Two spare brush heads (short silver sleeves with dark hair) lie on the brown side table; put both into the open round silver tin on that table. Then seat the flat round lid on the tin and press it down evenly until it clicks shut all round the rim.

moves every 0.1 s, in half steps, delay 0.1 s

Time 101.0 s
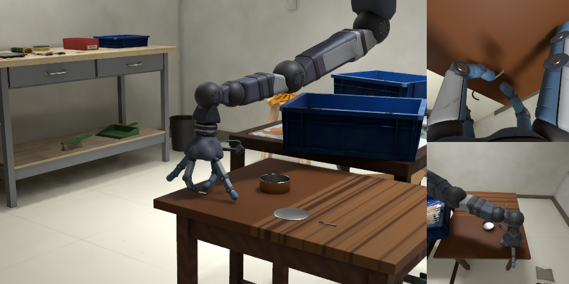C513 R495618622492599494436490423018t500483633i611500632m500517632r389500632e556548662

hold
hold
R500504500
R500508500498498501500
R500510500
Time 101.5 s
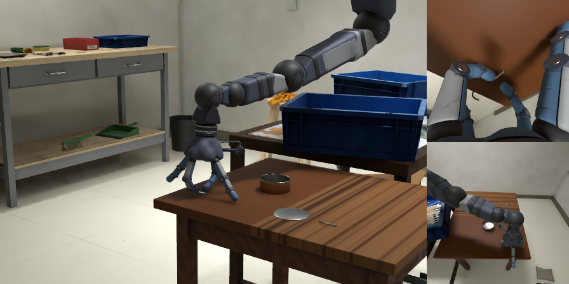C513 R494619621491599494437490423018t500483633i611500632m500517632r389500632e555548662

R498510501498498501500
R499510498
R500512500i506500495
R500498500
Ri506500495
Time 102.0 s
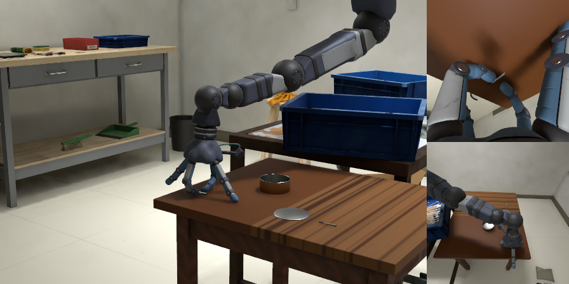C513 R494620622491599493438489423017t500483632i614500630m500517632r389500632e555548663

Ri502500498
Ri499500500
hold
Ri499500501
R500502500
R500506500
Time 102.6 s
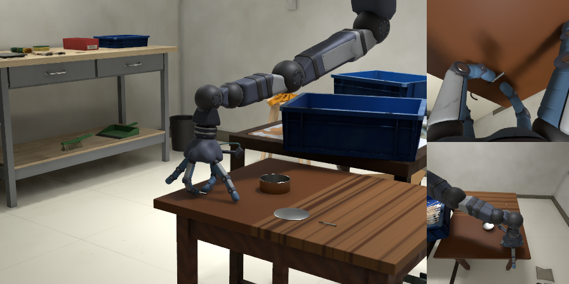C513 R494620622491599493438489423017t500483632i615500629m500517632r389500632e555548663

R500508500
hold
Rt500499502
Rt500498502r497500497
Rt500502502m500496500
Rt500503501m500495500
Rm500495500
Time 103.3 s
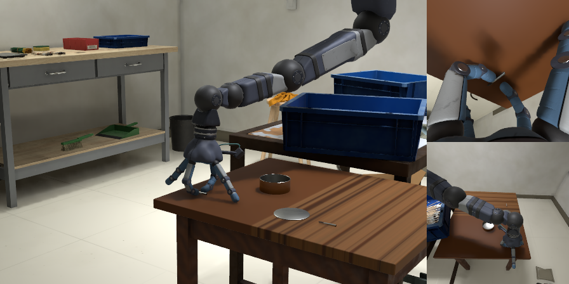C513 R494620622491599493438489423014t500485631i615500629m500515633r389500633e555548662

Rt500503501m500495500
Rt500503502m500495500
Rm500495500
Rt500503502m500495500
Rt500503501m500495500
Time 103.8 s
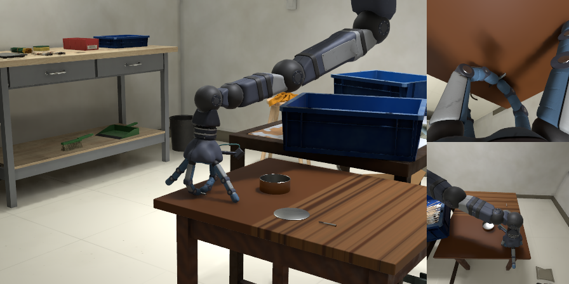C513 R494621621491599493438489423001t500491631i615500629m500508633r389500633e555548662

R503504501t500499501m500498499
R503506501500498500500t500501498i496500503m500496496r498500498
Ri494500505r501500501
Rt500503499i494500505m500495497r503500502
Ri494500505r503500502
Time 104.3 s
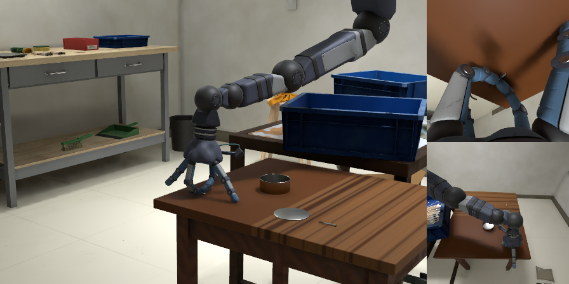C513 R494621621491599492438488422000t500491631i613500630m500507632r391500634e555548663

Ri494500505r503500502
Ri494500505r506500504
hold
Ri494500505r506500504
R501500502
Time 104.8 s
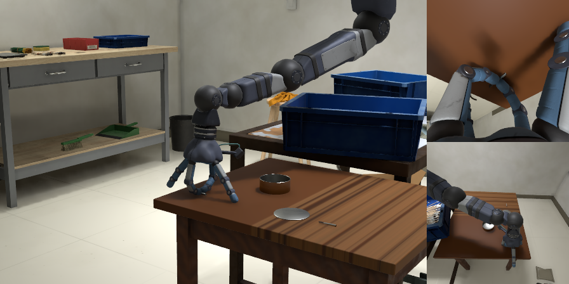C513 R494620621491599492438488422000t500492632i611500632m500507633r397500638e555547663

R501490502i494500505r504500502e507498497
R501476502e509484496
R500462500e508474498
R500452500501500502500t500503498i498500501r502500501e504472500
R501454502e504466500
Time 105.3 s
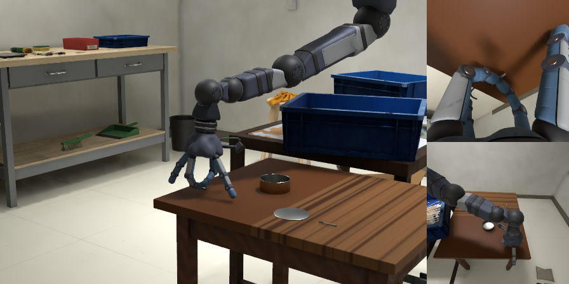C513 R494615621491599492438488422000t500492632i606500637m500507633r402500641e555544663

R501458502e502460499
R500458500i497500502e500456500
R500458500i495500503e498456501
R500456500e498456501
R500458500e500458500
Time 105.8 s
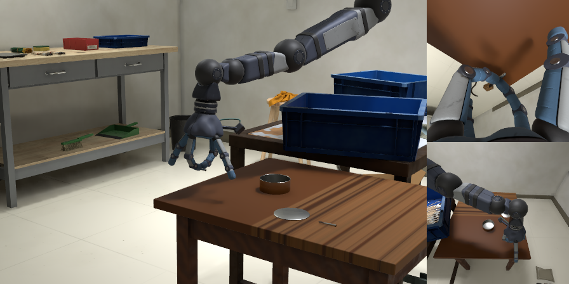C513 R494601622490599493438488422000t500492632i601500640m500507633r404500642e556530663

R500460500t500503497i497500502e500458500
R502458499e498458501
R500458500e498458501
R501460502e498460501
R500460500e500458500
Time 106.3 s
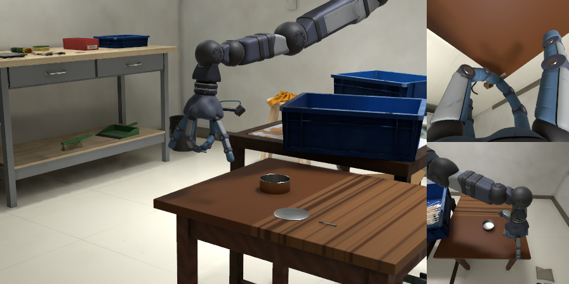C513 R494590622490599493438488422000t500492632i597500642m500507633r404500642e556519663

R500466500e499454498
R500478500e499460498
R500490500
hold
hold
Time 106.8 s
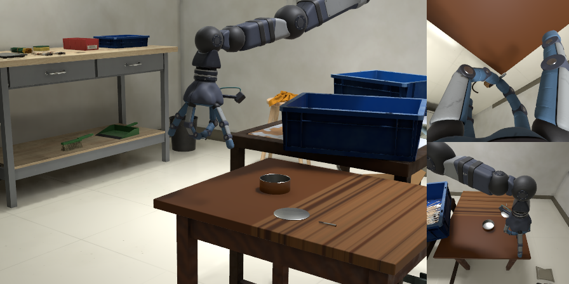C513 R494583622490599493438488422000t500492632i597500642m500507633r404500642e556511662

hold
hold
R495502494497500504500
R491506486491500509500t500505496i500500499m500493496
R487514477485500516500t500508493i499500500m500489492r501500501
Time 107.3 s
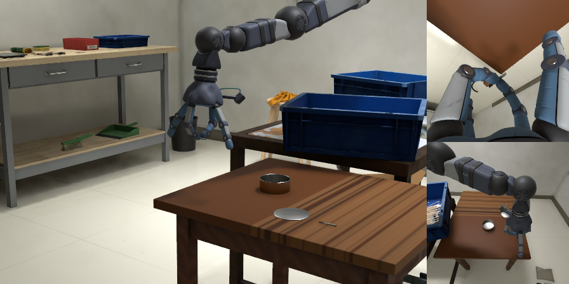C513 R493584620487599490439484423000t500492632i597500642m500507633r404500642e556514663

R485520472482500524500i497500501r503500502
R489520468480500527500i495500502m500488492r505500502
R493518470478500528500i495500503r504500502
R496516473476500529500i496500502r503500501
R501516473477500531500
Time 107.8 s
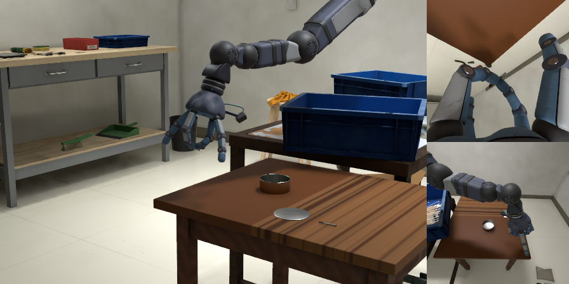C513 R490588612466591474445459427000t500492632i592500644m500506633r408500644e564528666

R505516478476500529500
R508512481476500529500
R516512482476500529500t500509493i499500500r501500501
R526516481477500526500
R544522481484498514500
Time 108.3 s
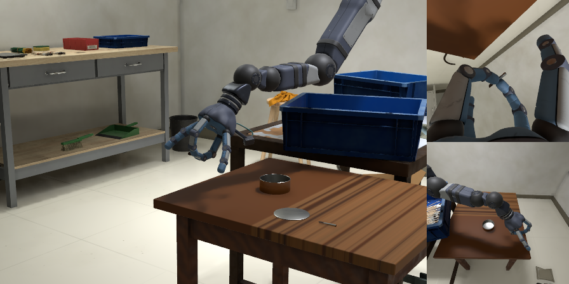C513 R492592606444571456460431440000t500492632i590500645m500506633r409500645e579544673

R559528483495498498500
R556528487508498483500
R546526494517498474500
R535518499520498473500
R537518503524498471500
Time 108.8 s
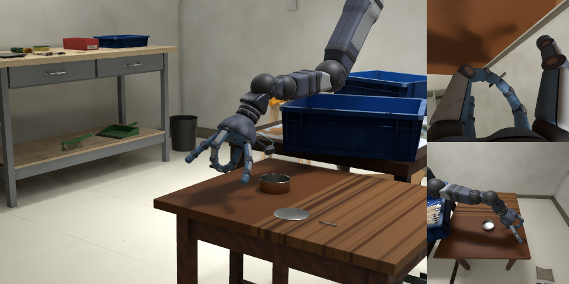C513 R505599603452577458454437437000t500492632i589500645m500506633r410500645e587549673

R537516503524500471500
R535514503524500471500
R537514507524500471500
R537514507524500471500
R540514510527500472500
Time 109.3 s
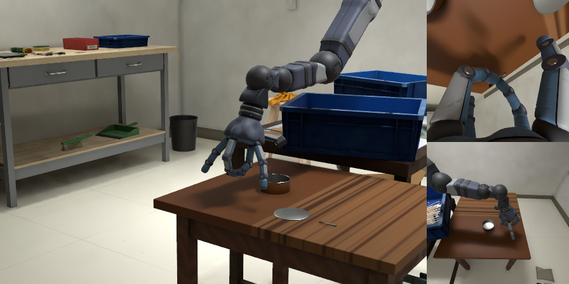C513 R518604605479595479441470425000t500492632i589500645m500506633r410500645e580540664

R538512511526500475500
R538510511522498476500
R535506512519500480500
R525502510515500484500
R516502506509500491500
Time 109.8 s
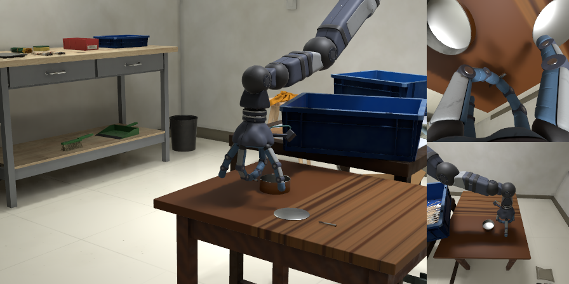C513 R528607608498600498438497422000t500492632i589500645m500506633r410500645e575530656

R504500505505500496500
hold
hold
hold
B499500500
B491500500
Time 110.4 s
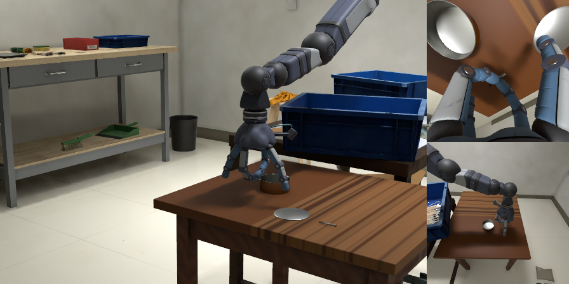C513 R529607609500600500438500422000t500492632i589500645m500506633r410500645e574529655

B476500500
B461500500
B453500500
B453500500
B460500500
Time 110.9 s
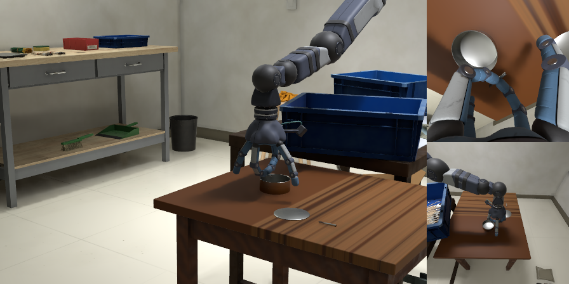C513 R540607623501600500438500422000t500492632i589500645m500506633r410500645e586529671

B473500500
hold
hold
R496500495 B500500500
R501508506t500508493m500491494
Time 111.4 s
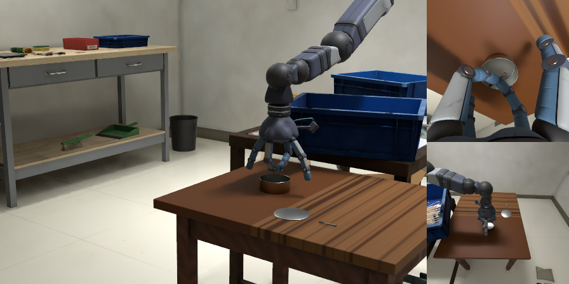C513 R545607629500600500438500422000t500492632i589500645m500506633r410500645e591528677

R502516513t500507494m500493495
R497522504t500506494m500494496
R497524499t500506495m500495497
R500518500t500505495
R500510500t500504497m500497498
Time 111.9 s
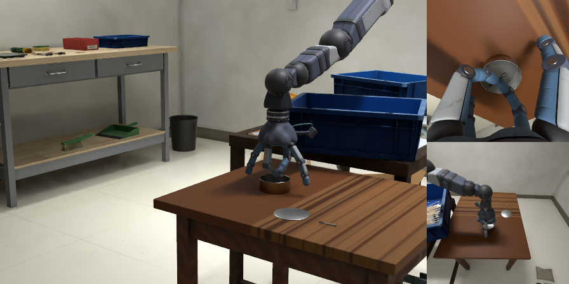C513 R545612631501600500438500422000t500492632i589500645m500507633r410500645e589526676

R500504500t500501499m500499499
Rt500499500m500500499
Rm500501500
Rt500499500
Rt500497500i507500497m500504500r493500496
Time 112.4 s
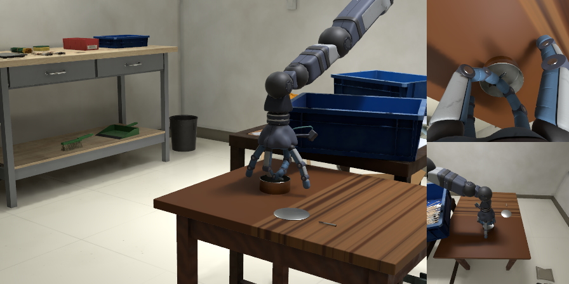C513 R545613631500600500438500422000t500491632i589500645m500507633r410500645e589526676

Rt500494500i516500492m500507500r486500492
Rt500494500i515500492m500507499r484500491
Rt500497500i513500491m500505500r485500490
Ri511500491r489500491
Ri509500493r495500496
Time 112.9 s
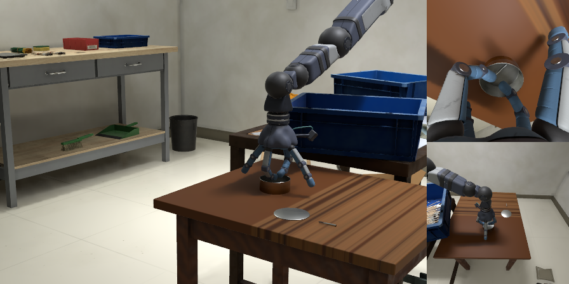C513 R545613631500600500438500422013t500485632i605500637m500514632r393500636e589526676

Rr492500493
Ri503500498
Ri501500499r496500496
Rr497500497
Rt500498500m500502500
R500494500t500495500m500505500r497500498
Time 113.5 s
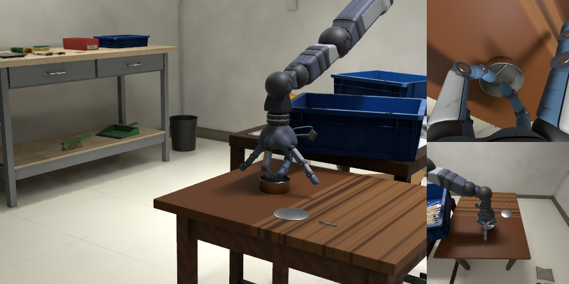C513 R545613631500600500438500422014t500485632i614500630m500515633r388500632e589526676

R498486496498500501500
R497478484494498505500r497500497
R496474469486496513500r499500499
R501474446475492523500r499500499
R503476432468490531500
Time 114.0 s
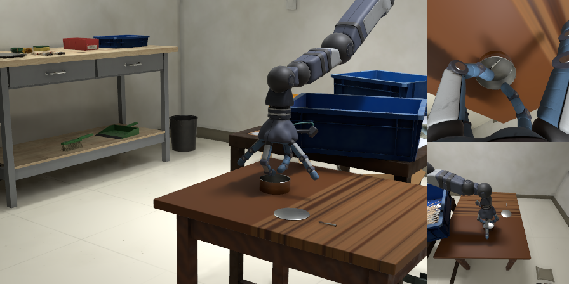C513 R545608628495600494439493421023t500480632i614500629m500519633r386500629e593532678

R508476428463490533500
R511476430460490532500
R515476438460490532500
R519476438460490532500
R527474436459488530500
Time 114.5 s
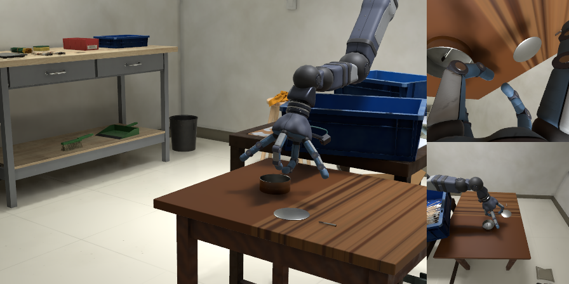C513 R546601608469587461455451426023t500480632i614500629m500520633r385500629e607546685

R535472435460488528500
R550474432473486517500
R562478431491484504500
R562484440514484491500
R561490456534486482500
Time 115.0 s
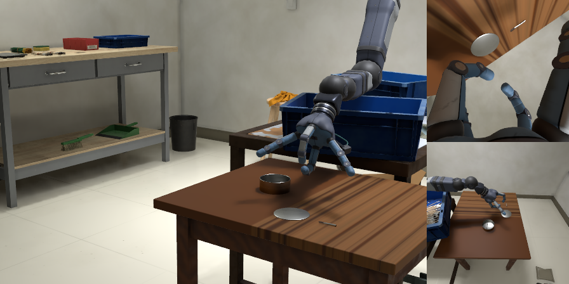C513 R557593589462567436475426438023t500480632i614500629m500520633r385500629e616550686

R557492471543488478500
R556492482544490477500
R555490494547490478500
R556488502548490480500
R553486508542492482500
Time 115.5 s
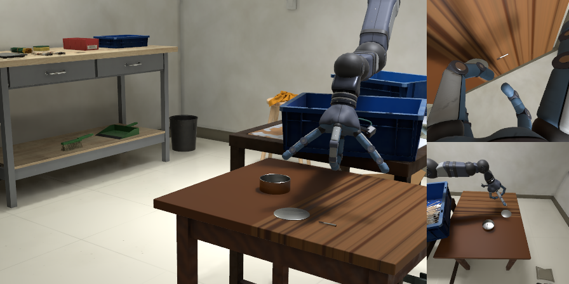C513 R574592582483591463472459413023t500480632i614500629m500520633r385500629e613534667

R548486513535494486500
R533488513525496488500
R520492510514498493500
R508496507507498497500
hold
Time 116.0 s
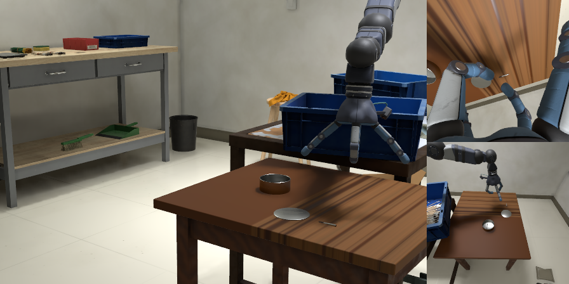C513 R585589586496599490474489404023t500480632i614500629m500520633r385500629e612515654

hold
hold
B501500500
R500500500 B509500500
B524500500
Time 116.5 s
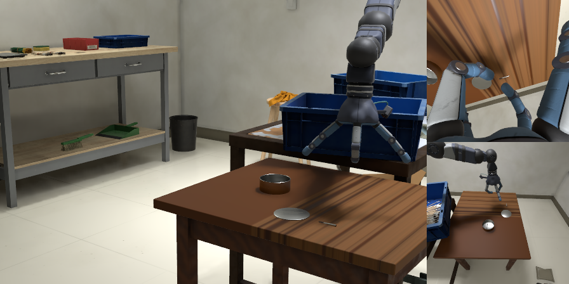C513 R585589586496599490474490404023t500480632i614500629m500520633r385500629e611515653

B539500500
B548500500
B549500500
B543500500
B528500500
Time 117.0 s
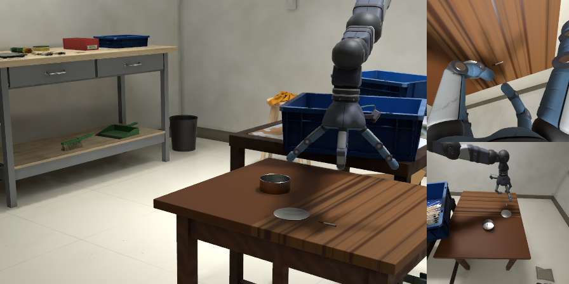C513 R573589570496599490474489404023t500480632i614500629m500520633r385500629e599515638

hold
hold
hold
hold
hold
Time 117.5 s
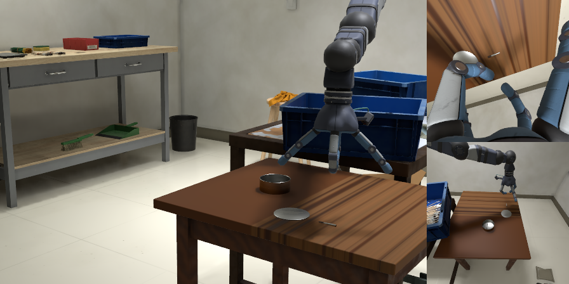C513 R569589564496599490474490404023t500480632i614500629m500520633r385500629e594515632

hold
R500502500
R500512500e500512500
R500528500e500530500
R500542500e500540500
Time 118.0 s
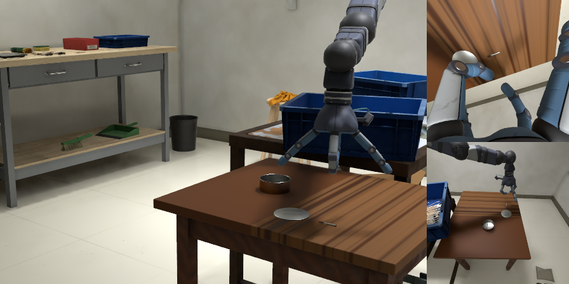C513 R568590564496599490474489404023t500480632i614500629m500520633r385500629e594515632

R500550500e498536496
R500550500e498530496
R500542500e499534498
R500536500e500538500
R500536500e500538500
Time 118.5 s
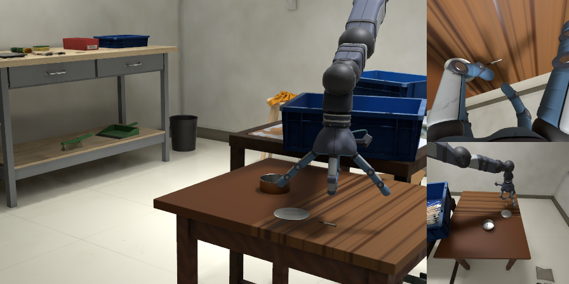C513 R568604564496599490474489404023t500480632i614500629m500520633r385500629e594527632

R500536500e500538500
R500538500e500538500
R500538500e500538500
R500536500e500538500
R500530500e501542502
